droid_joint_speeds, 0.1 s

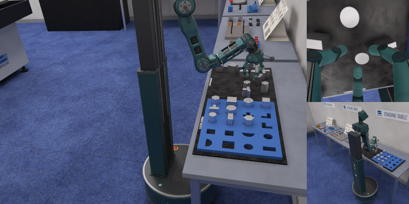R joints -20 10 112 17 -85 158, 444 167 929, 0 0 -100, -69 -73 0, 48, tips 0 -32 153, 28 16 153, -28 16 152. Torso joints 750. Base. Camera 439 -1426 1708, -32 79 -51, 94 32 -10

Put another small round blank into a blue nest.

[0.00, 0.00, 0.00, 0.00, 0.00, 0.00, 0.68, 0.000, 0.000, 0.000, 0.000, 0.000, 0.000, 0.000, 0.000, 0.000, 0.000, 0.215, 0.000, 0.00]
